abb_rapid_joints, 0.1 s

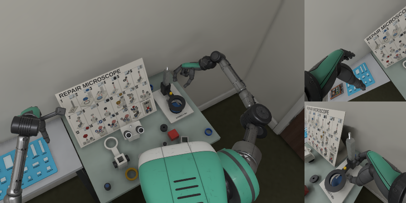R joints 77 61 -56 62 118 -73 -17, 600 -355 129, -22 54 -81, 93 37 -1, 44, tips 15 18 124, 23 77 125, 6 77 125, -10 40 66, -21 39 60. L joints 103 62 -53 101 75 -98 33, 540 296 341, 0 0 -100, -100 0 0, 96, tips 15 12 123, 21 -106 124, 4 -106 125, -13 -107 122, -28 -104 102. Torso joints 180. Base. Camera -44 184 1229, 47 -27 -84, -48 -88 2
T_ROB_R: MoveAbsJ [77.4,60.9,-55.9,62.4,118.1,-73.3,-16.7], vmax, fine, tool0;
T_ROB_R: g_MoveTo 44.3;
T_ROB_R: Set_thumb [15.3,17.5,124.1];
T_ROB_R: Set_index [23.4,76.9,125.3];
T_ROB_R: Set_middle [6.4,76.8,125.4];
T_ROB_R: Set_ring [-9.6,40.1,65.7];
T_ROB_R: Set_little [-21.3,38.8,59.6];
T_ROB_L: MoveAbsJ [103.2,61.6,-52.7,101.4,75.1,-97.9,33.4], vmax, fine, tool0;
T_ROB_L: g_MoveTo 96.0;
T_ROB_L: Set_thumb [15.1,12.0,123.1];
T_ROB_L: Set_index [21.1,-105.7,124.2];
T_ROB_L: Set_middle [4.0,-106.2,125.3];
T_ROB_L: Set_ring [-12.5,-106.9,121.5];
T_ROB_L: Set_little [-28.1,-104.4,102.2];
Set_torso [179.9];
Set_base [0.0,0.0,0.0];

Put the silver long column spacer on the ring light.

T_ROB_R: MoveAbsJ [79.0,59.3,-56.2,57.0,120.1,-82.8,-25.9], vmax, fine, tool0;
T_ROB_R: g_MoveTo 45.9;
T_ROB_R: Set_thumb [15.4,16.8,124.2];
T_ROB_R: Set_index [23.7,76.8,125.6];
T_ROB_R: Set_middle [6.4,77.1,125.4];
T_ROB_R: Set_ring [-9.7,39.7,65.8];
T_ROB_R: Set_little [-21.2,38.8,59.9];
T_ROB_L: MoveAbsJ [103.3,61.5,-52.7,101.4,75.1,-97.9,33.4], vmax, fine, tool0;
